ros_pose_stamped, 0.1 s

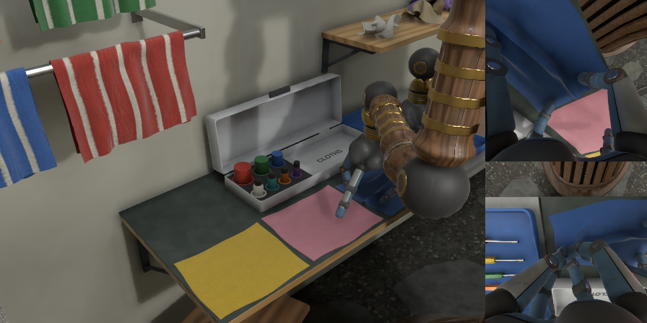R 388 -134 834, 0 0 -100, 71 70 1, 0, tips 0 -6 182, 13 0 171, 1 7 182, -11 2 173. L 377 55 797, 0 1 -100, -98 -18 0, 69, tips 0 44 178, 145 0 159, 0 -44 178, -146 0 157. Base. Camera -261 929 1541, 70 -50 -52, -60 -80 -5
right_pose: {position: {x: 0.3880, y: -0.1337, z: 0.8337}, orientation: {x: 0.385, y: 0.923, z: 0.002, w: 0.001}}
right_gripper: {position: 0.0000}
right_thumb: {thumb_x: 0.0000, thumb_y: -0.0062, thumb_z: 0.1820}
right_index: {index_x: 0.0131, index_y: 0.0001, index_z: 0.1709}
right_middle: {middle_x: 0.0007, middle_y: 0.0069, middle_z: 0.1825}
right_ring: {ring_x: -0.0114, ring_y: 0.0018, ring_z: 0.1730}
left_pose: {position: {x: 0.3774, y: 0.0547, z: 0.7974}, orientation: {x: -0.769, y: 0.639, z: 0.002, w: 0.002}}
left_gripper: {position: 0.0692}
left_thumb: {thumb_x: 0.0000, thumb_y: 0.0444, thumb_z: 0.1782}
left_index: {index_x: 0.1447, index_y: 0.0002, index_z: 0.1589}
left_middle: {middle_x: -0.0003, middle_y: -0.0444, middle_z: 0.1782}
left_ring: {ring_x: -0.1459, ring_y: 0.0003, ring_z: 0.1574}
base: {forward: 0.0000, left: 0.0000, turn_left: 0.000}

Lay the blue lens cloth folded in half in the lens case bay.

right_pose: {position: {x: 0.3882, y: -0.1337, z: 0.8339}, orientation: {x: 0.385, y: 0.923, z: 0.002, w: 0.001}}
right_thumb: {thumb_x: 0.0000, thumb_y: 0.0212, thumb_z: 0.1655}
right_index: {index_x: 0.0031, index_y: 0.0002, index_z: 0.1646}
right_middle: {middle_x: -0.0002, middle_y: -0.0301, middle_z: 0.1583}
right_ring: {ring_x: 0.0055, ring_y: 0.0004, ring_z: 0.1616}
left_pose: {position: {x: 0.3773, y: 0.0551, z: 0.7944}, orientation: {x: -0.770, y: 0.638, z: 0.001, w: 0.004}}
left_gripper: {position: 0.0595}
left_thumb: {thumb_x: 0.0000, thumb_y: 0.0394, thumb_z: 0.1767}
left_index: {index_x: 0.1417, index_y: 0.0002, index_z: 0.1609}
left_middle: {middle_x: -0.0003, middle_y: -0.0364, middle_z: 0.1757}
left_ring: {ring_x: -0.1404, ring_y: 0.0003, ring_z: 0.1620}
base: {forward: 0.0000, left: -0.0001, turn_left: 0.000}
